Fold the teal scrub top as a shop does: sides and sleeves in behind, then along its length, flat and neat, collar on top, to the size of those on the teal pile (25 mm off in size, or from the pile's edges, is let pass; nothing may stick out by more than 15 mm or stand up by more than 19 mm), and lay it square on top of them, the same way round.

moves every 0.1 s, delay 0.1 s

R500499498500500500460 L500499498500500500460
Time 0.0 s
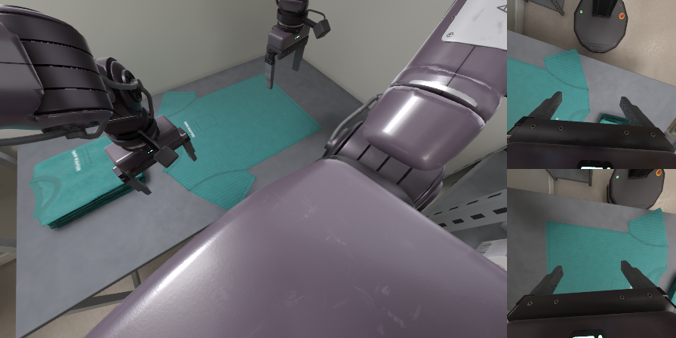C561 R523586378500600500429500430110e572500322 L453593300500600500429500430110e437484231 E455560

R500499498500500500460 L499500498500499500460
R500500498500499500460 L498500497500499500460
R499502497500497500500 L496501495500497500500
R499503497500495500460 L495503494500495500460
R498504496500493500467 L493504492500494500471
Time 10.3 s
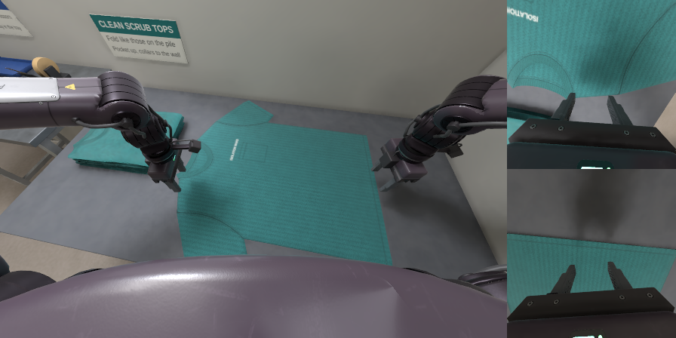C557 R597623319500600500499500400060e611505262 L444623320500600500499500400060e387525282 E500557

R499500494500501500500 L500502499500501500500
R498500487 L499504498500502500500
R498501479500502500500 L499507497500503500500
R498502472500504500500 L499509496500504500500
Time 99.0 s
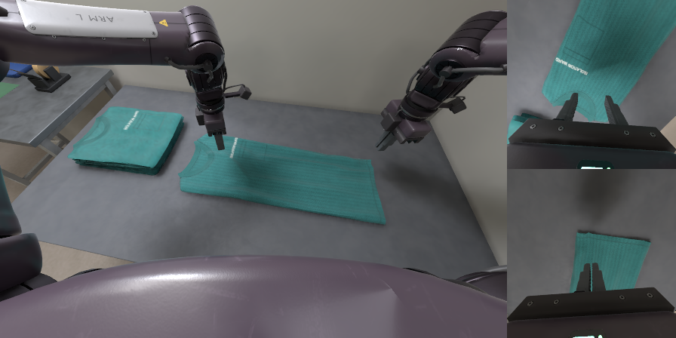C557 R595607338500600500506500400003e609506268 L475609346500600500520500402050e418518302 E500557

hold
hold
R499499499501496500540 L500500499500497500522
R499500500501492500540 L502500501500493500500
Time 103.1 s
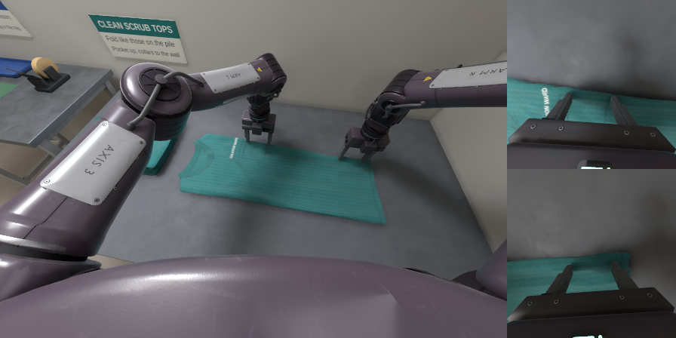C557 R590635347499600500598501480072e603520287 L505636369500600500598500480072e462546310 E500557

R497492469 L480489502
R498495463 L473493503
R498497461 L470497504
R497499461 L469499505
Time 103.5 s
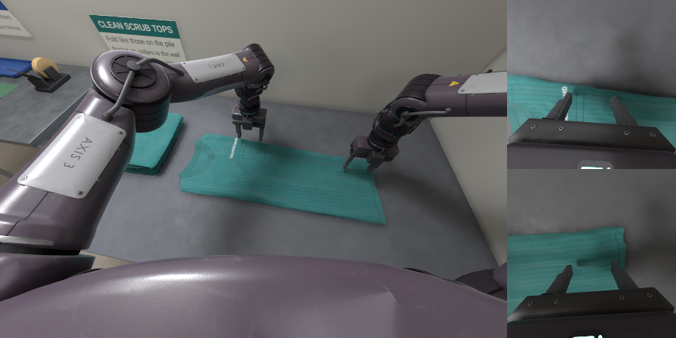C557 R589632334499600500598501480072e609516278 L496632371500600500598500480072e455543312 E500557

R497500459 L468499505
R497499459 L468499505
R498499459500501499500 L469499505500501500500
R498499460 L470500505
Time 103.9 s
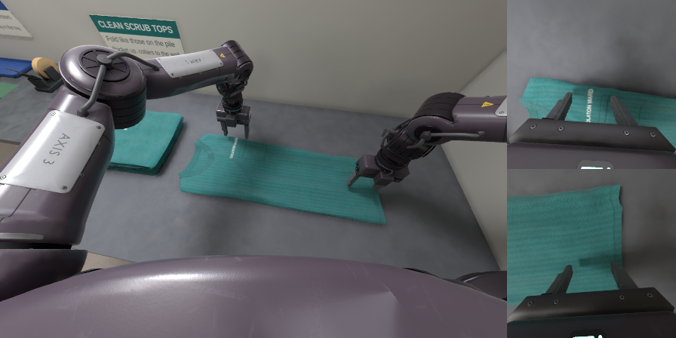C557 R588632316500600500598500480072e617517265 L482632374500600500598500480072e445541312 E500557

R498501460 L470502505
R497503461 L472505504
R497506468 L479509503
R498510476e506509490 L486512501
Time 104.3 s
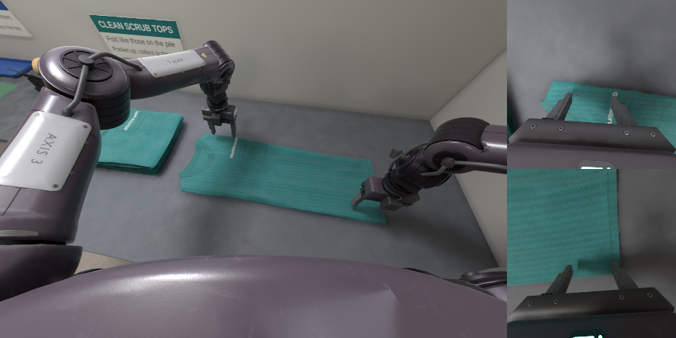C557 R587633300500600501598500479072e623520252 L470634377500600500598500479072e439542313 E500557

R500514486e505512499 L494514500
R501515495 L498514500
R500513499 L499511499
R499508499 L499507498
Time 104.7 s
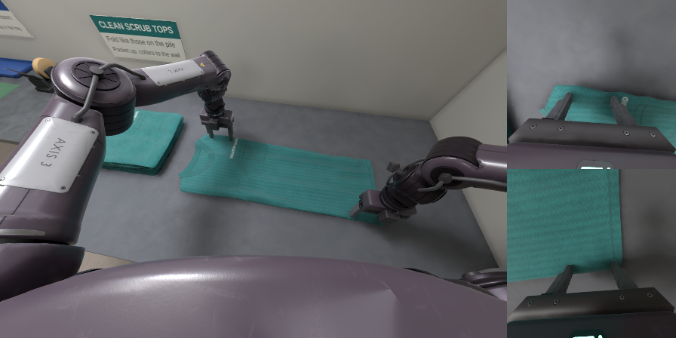C557 R587639295500600500598500479072e625525250 L468640378500600500598500479072e439546313 E500557

R499503498
hold
hold
L499502498499500500500
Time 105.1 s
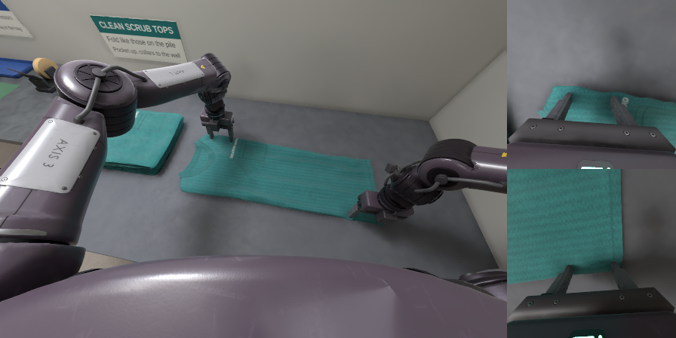C557 R587641296501600501598500479072e626526251 L468641378500600500598500479072e439546313 E500557

hold
R500501499 L499500498
R499498499 L499496498
R499494499 L499491497
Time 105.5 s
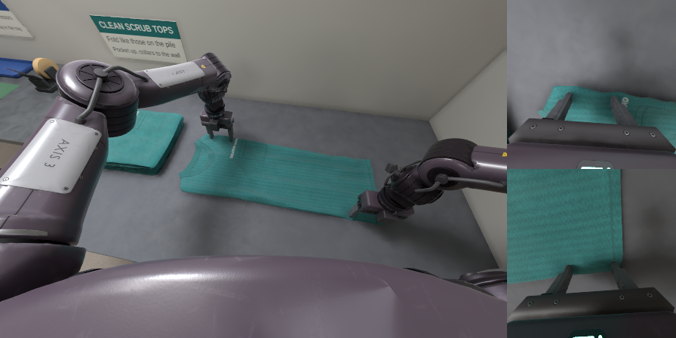C557 R587641296500600500598500479072e626526251 L468641378500600500598500479072e439546313 E500557

R499488499 L499485496
R496485498 L497483490
R492485499 L494485480
R485487501 L491490472
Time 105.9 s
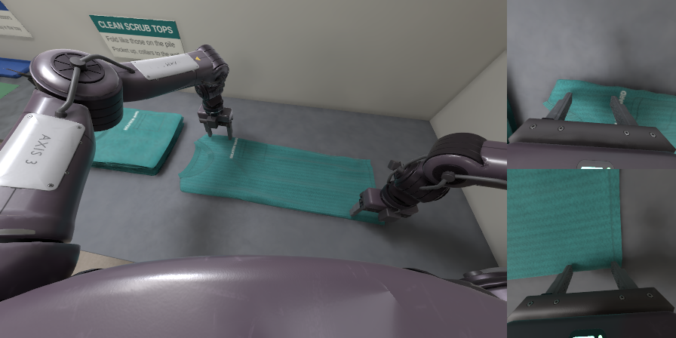C557 R585636295500600500598500479072e625524249 L467635375500600500598500479072e435543312 E500557

R477491503 L489494465
R472494504 L489497460e464491488
R470497504 L489499458e467493487
R470499504500499501500 L489500457e469495486
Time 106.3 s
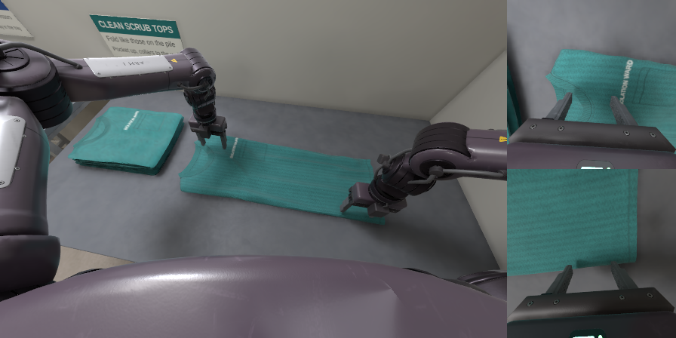C557 R575632297501600500598500479072e623521256 L463632360500600500598500479072e419537308 E500557

R469500505 L489499457e470498485
R469499505 L488500456e471500484
R469499505 L488500457
R470501505 L489500458
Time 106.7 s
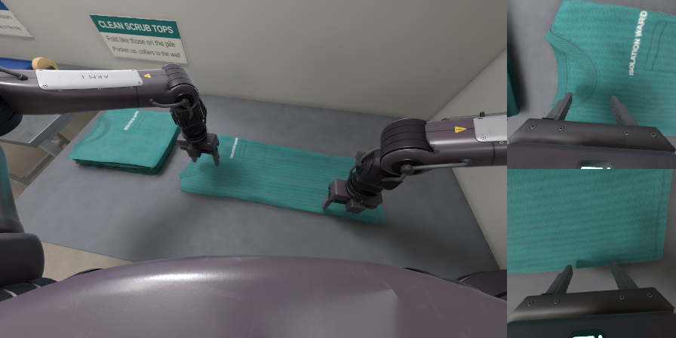C557 R562633300500600500598500480072e615517271 L458633341500600500598500479072e404536301 E500557

R471504504 L489501459499499500500
R475507503 L490505462
R483510502 L492509468
R491513501e492511515 L495512478
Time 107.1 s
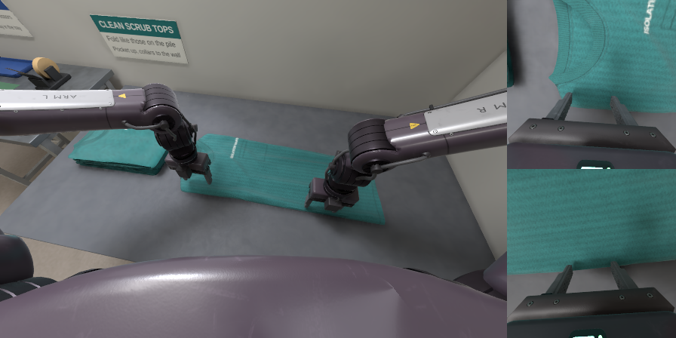C557 R551635302500600500598500480072e604515284 L454634324500600499598500480072e394537293 E500557

R498514500e500519510 L498514490
R501513500e504517506 L500514498
R501509500e502511504 L501512500
R501505499 L500507499
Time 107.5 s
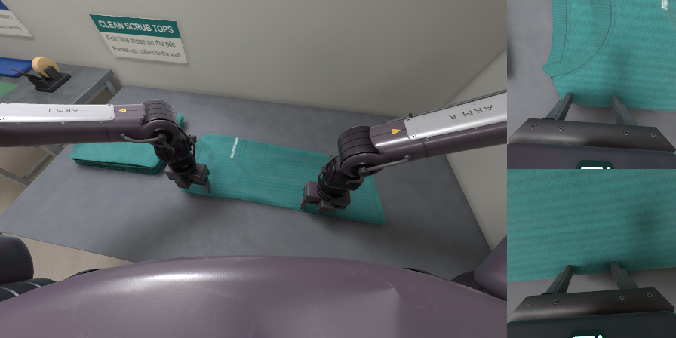C557 R549641302500600500598500480072e603521289 L453640320500600499598500480072e392540292 E500557

R501505498499500500500
R501504499 L500504499
hold
hold
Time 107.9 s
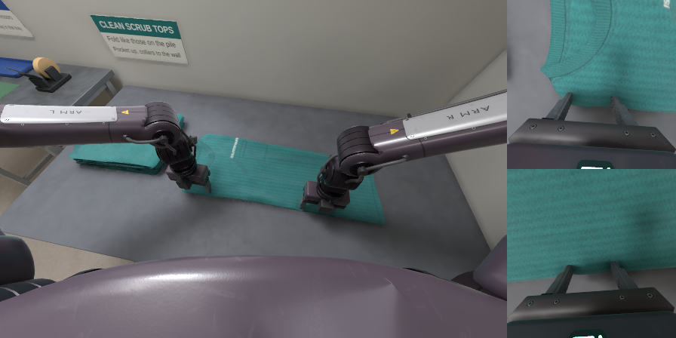C557 R549641303500600500598500480072e603522290 L453641321500600500598500480072e392541293 E500557

R501502499500500500500 L500500499
R501500499 L500497499
R501496499 L500492499
R501491499 L501486499e501490499
R502486498 L504484498
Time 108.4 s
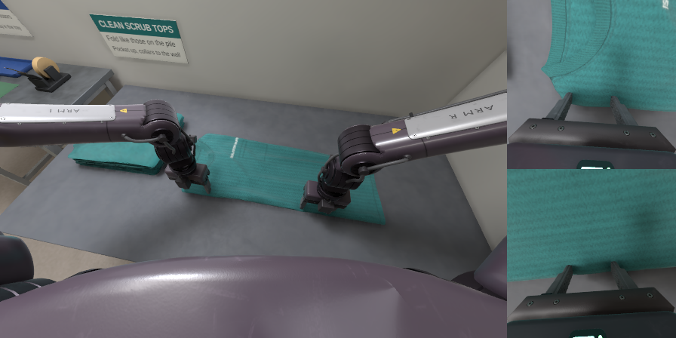C557 R549640302500600499598500480072e603521288 L453640321500600499598500480072e392540292 E500557

R502482499 L509486497
R503480500 L517489496
R504478502 L524493495
R506477504 L528496494
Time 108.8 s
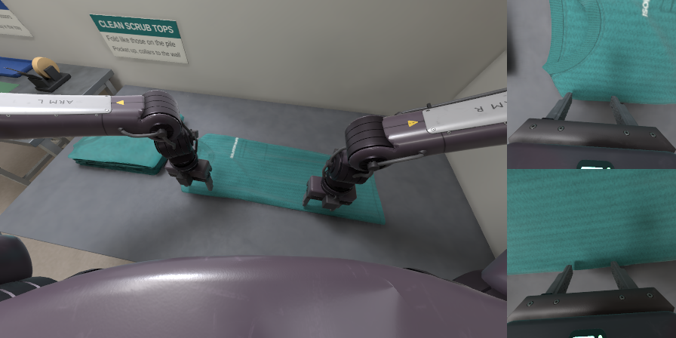C557 R550632303500600500598500480072e606517284 L457633320500600499598500480072e394536293 E500557

R508476506 L529498494
R509475508 L530500494
R510476510 L529500494501500500500
R510478511 L529499494e528496515
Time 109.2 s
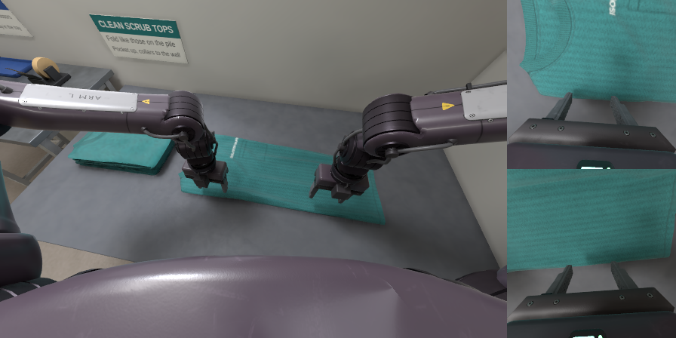C557 R553623305500600499598500480072e609513276 L468632318500600499598500480072e403536300 E500557

R510481512 L528500494e530488513
R510484513 L528502494e529492512
R509486514 L526504495e527502511
R509489515 L519508495e520505508
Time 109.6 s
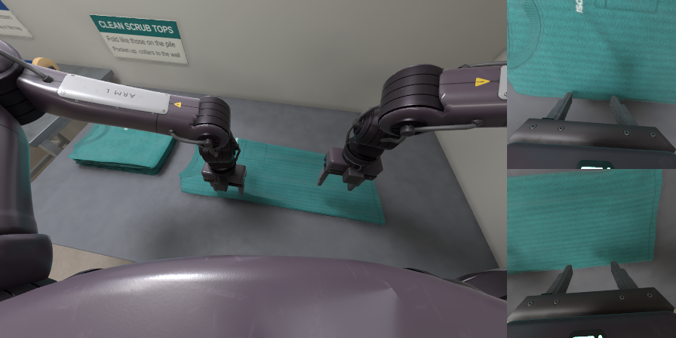C557 R558614311499600499598500480072e611511271 L482633315500600500598500480072e416534306 E500557

R509491516 L512511497e514508506
R508492516 L506513498
R507493515 L501513499
R506495513 L499510499
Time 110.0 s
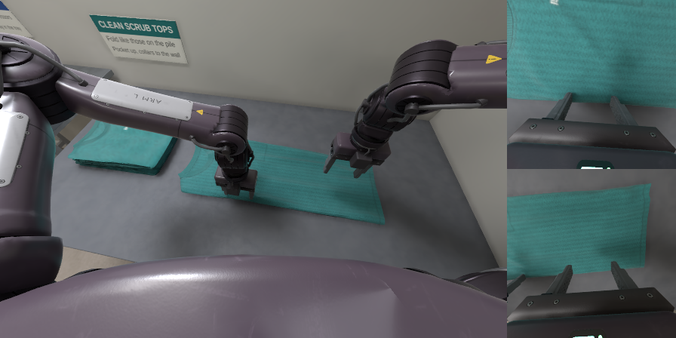C557 R562610318499600499598500480072e610509270 L488638314500600500598500480072e422537309 E500557

R505496511 L499507499
R504497507
R502499504
L499502499
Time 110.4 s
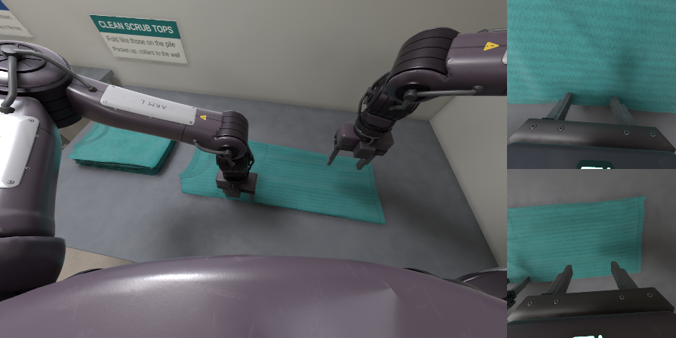C557 R565608324499600499598500480072e609509271 L489641314500600500598500480072e423538310 E500557

R499499500
hold
hold
hold
R500499499501501500500
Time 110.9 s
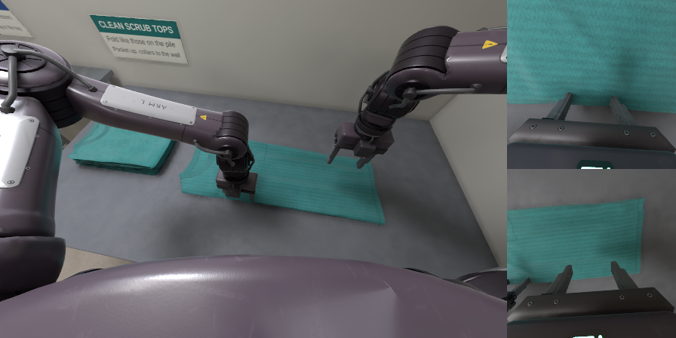C557 R565608324500600499598500480072e609509271 L489641314500600500598500480072e423538310 E500557

R502498500501502500500
R506497501501503500500
R509496502501504500500
R512495502501505500500
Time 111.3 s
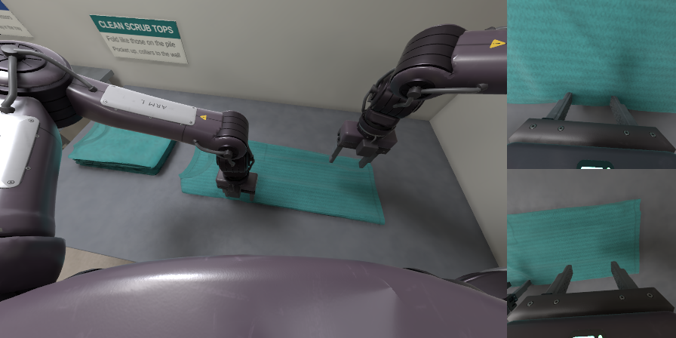C557 R567607325499600501597501477072e610509270 L489641314500600500598500480072e423538310 E500557

R514494503502506500500
R517493504503507501500e505499489
R520493503503509501500e505498487
R521492502503510501500e506499485
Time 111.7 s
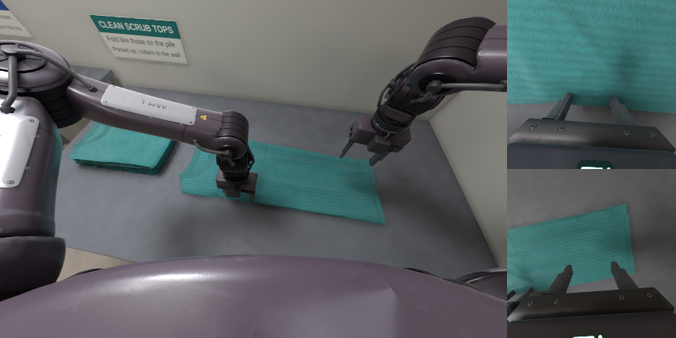C557 R574605327499600504594503467072e613510265 L489641314500600500598500480072e423538310 E500557

R523492502502511502500e507502485
R525492502503512503500e507503484
R525493501503513503500e509505482
R525493499503513503500e510507482
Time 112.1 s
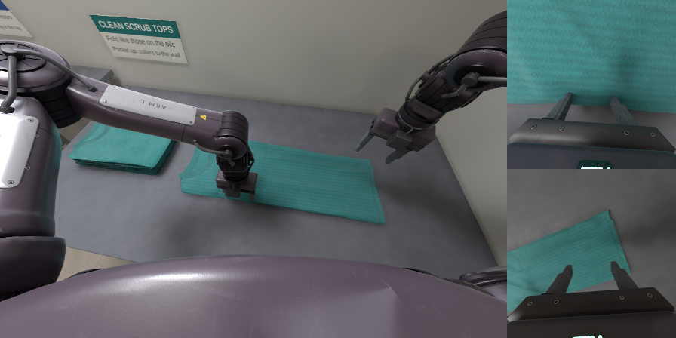C557 R585602328496600509587508451072e617510257 L489640314500600500598500480072e423538310 E500557

R525495498503513504500e510509481
R524497498503514506500e510511480
R522499497502514507500e510513481
R520502496502513507500e510515482
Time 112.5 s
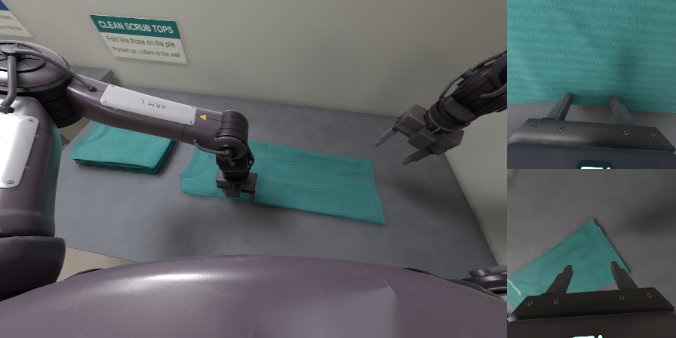C557 R596600327490598514574517435072e622515248 L488640314500600500598500480072e423538310 E500557

R517504496502513508500e510518483
R512506496502512509500e509520485
R508509497501511510500e509524488
R503511499501510511500e508525492
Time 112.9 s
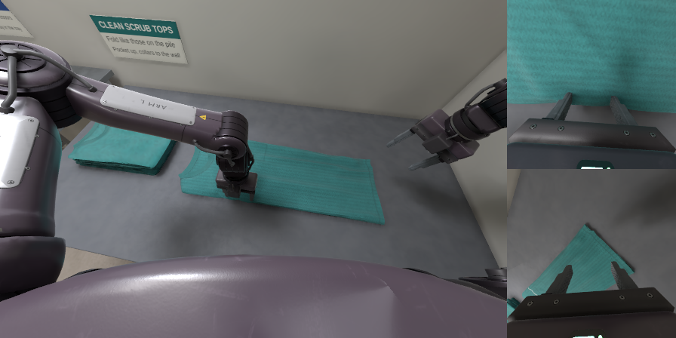C557 R603603326480596520557528423072e626523239 L488641314500600500598500480072e423538310 E500557

R498513500500509511500e508528495
R494514502500508511500e507530498
R488515504500507511500e506532501
R483514506499505511500e505530506
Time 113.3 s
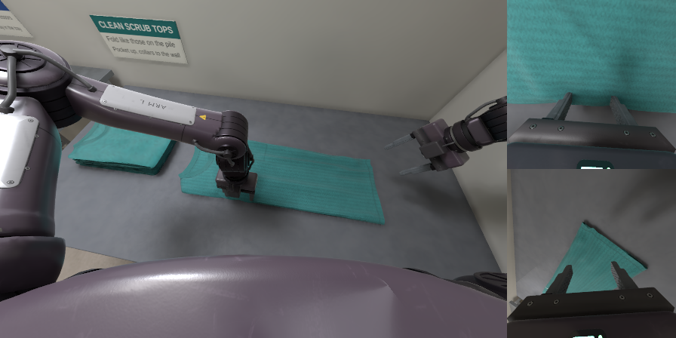C557 R602609327466591524540537416072e629535236 L488640314500600500598500480072e422538310 E500557

R478513509499503511500e503529512
R475513510498501510500
R472511511498500509500
R470509512498499508500e499523521
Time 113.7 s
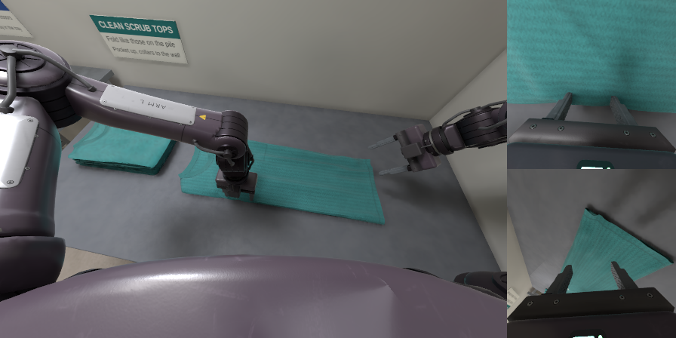C557 R594614331454586524532541414072e630547240 L488640314500600500598500480072e422538310 E500557

R468507513498498507500e497519524
R467505514498497505500e496513527
R468503514498496503500e494508528
R468500513499494502500e493505529
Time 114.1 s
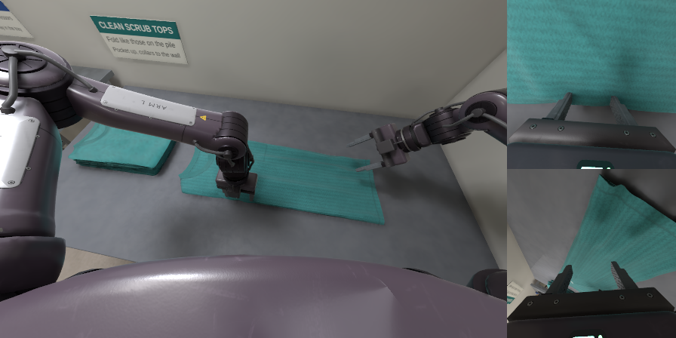C557 R578619338444581519530541414072e629554250 L488641314500600500598500480072e423538310 E500557

R467500511499492500500e491501531
R466500510500490499500e490498535
R463500508501486497500e486494536
R462500505502482495500e483490539
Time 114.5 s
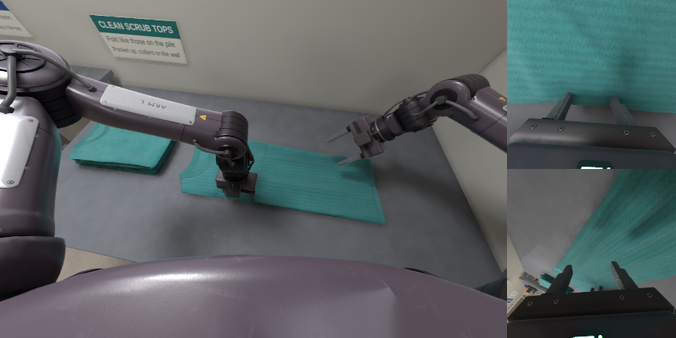C557 R566619343442581511539540417072e626555263 L488641314500600500598500480072e423538310 E500557

R465499503503481493500e481485537
R470498503504481492500e480483535
R477498503504481491500e479479532
R484498503504483490500e477475528
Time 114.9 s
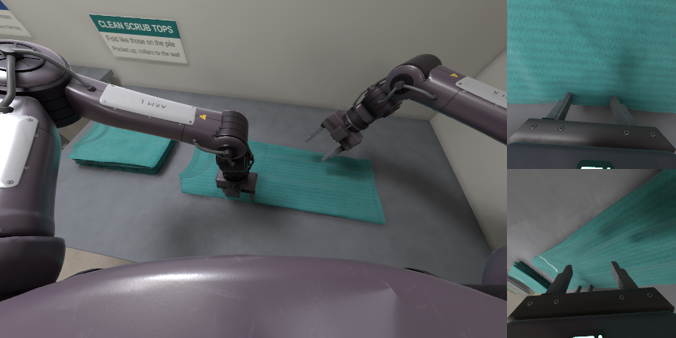C557 R551619345449586499565538434072e618549279 L488640314500600500598500480072e423538309 E500557

R490495504505485489500e478474523
R495494504505486489500e477474520
R500494505504487488500e478475517
R504492506504489488500e478475514
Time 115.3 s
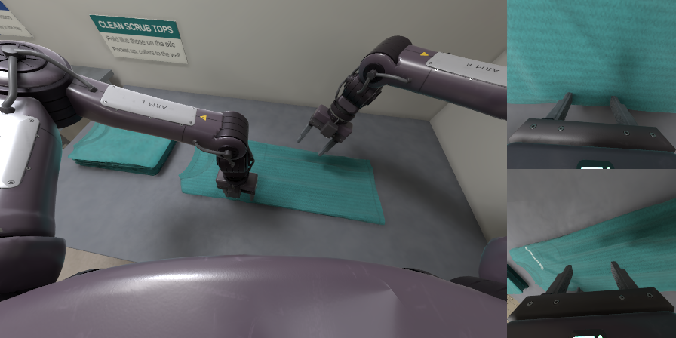C557 R547618347464593494584529454072e610538288 L489641314500600500598500480072e423538309 E500557

R507491507504490489500e479476511
R509490507504491489500e480477508
R509490507503493490500e481478506
R510489506503495491500e483481505
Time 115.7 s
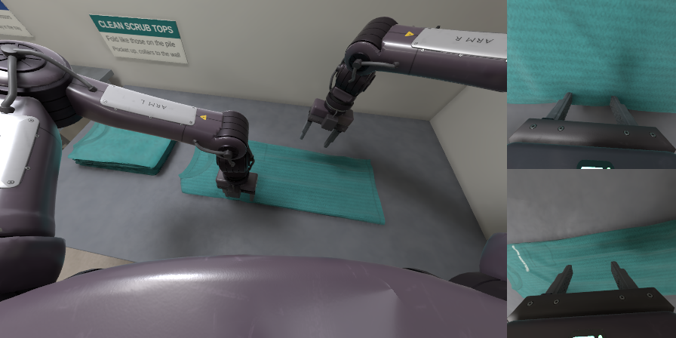C557 R550614351482598495594516470072e601527292 L489641314500600500598500480072e423538309 E500557

R510490506503495492500e485483503
R509491505503496493500e487487503
R507492504502497494500e489490502
R506493503501498495500e490492502
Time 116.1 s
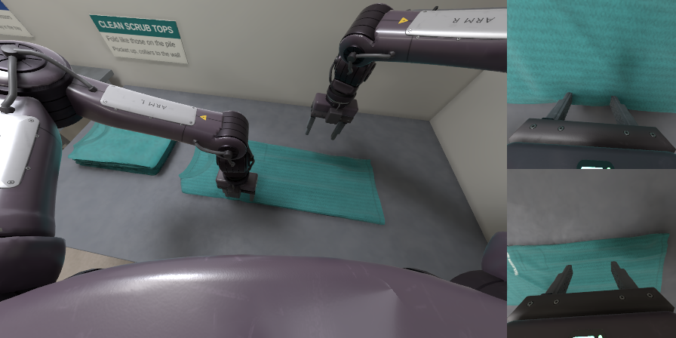C557 R555610354496600499598504478072e596519293 L489641314500600500598500480072e423538309 E500557

R504495502501499497500
R502497501501499498500
hold
hold
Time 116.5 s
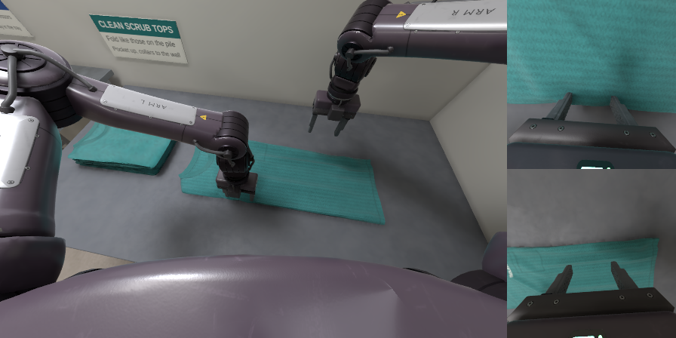C557 R556608355500600500598500480072e594516293 L489640314500600500598500480072e423538309 E500557

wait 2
R499501499 L499501499
R499504499 L499500499
R499508500 L499498499
R498512500 L499495499
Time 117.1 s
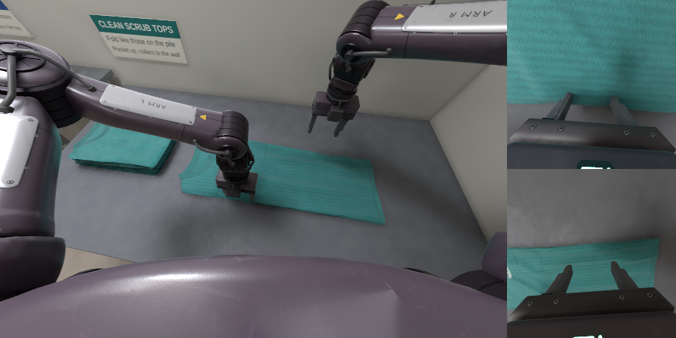C557 R556609355500600500598500480072e593517293 L489640314500600500598500480072e423538309 E500557

R498516501 L499493499
R498518501 L499491499
R498520501e499518509 L500491499500501500500
R498522501 L500491499
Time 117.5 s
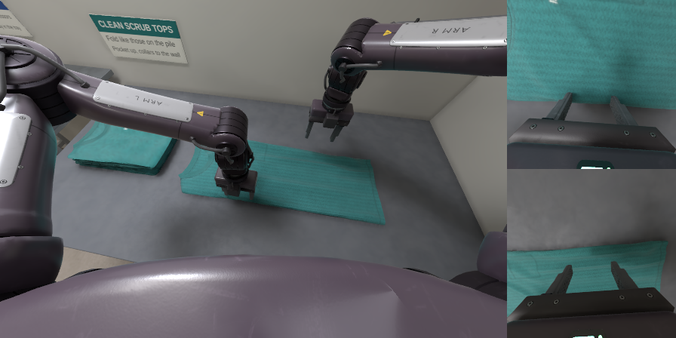C557 R556616356500600500598500480072e593520295 L489638314500600500598500480072e422537309 E500557

R499523500 L501490499
R498523501 L501490499
R498523500e497517508 L502491498
R499523499500501500500e500521507 L504491499
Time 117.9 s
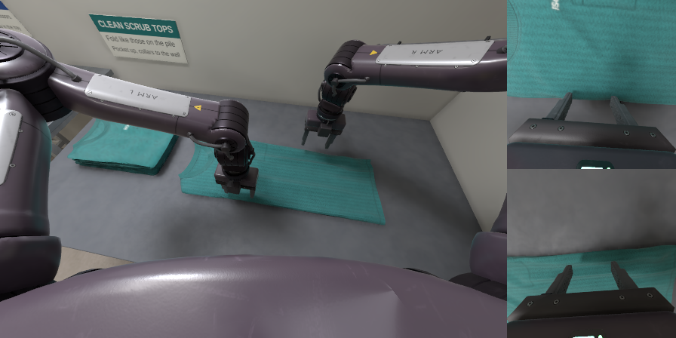C557 R555627357500600500598500480072e593527298 L489633313500600500598500479072e422535308 E500557

R499521500e499519506 L506492499
R499519500 L507492499
R499516500 L507493498
R499513499 L506494499
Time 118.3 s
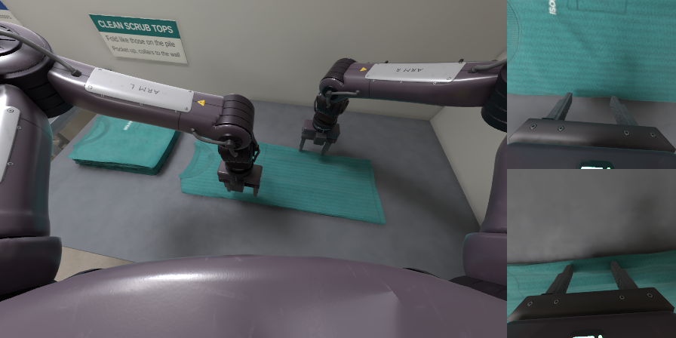C557 R555636357500600500598500479072e593534301 L492630313500600500598500479072e424533308 E500557

R499509498 L505495499
R500505499 L505496499
R500502499 L504497498
L502498498
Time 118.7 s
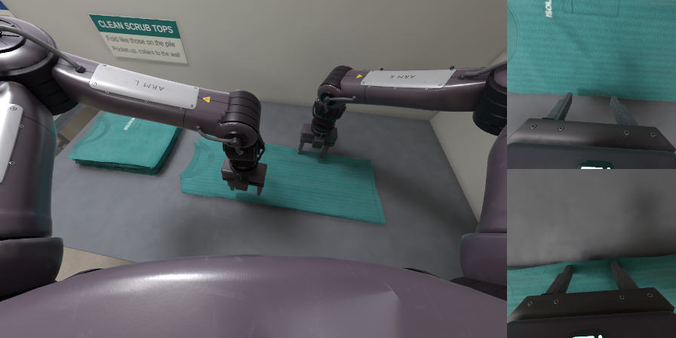C557 R555640357500600500598500479072e592537302 L495628313500600500598500479072e426532309 E500557

hold
L500500500
hold
hold
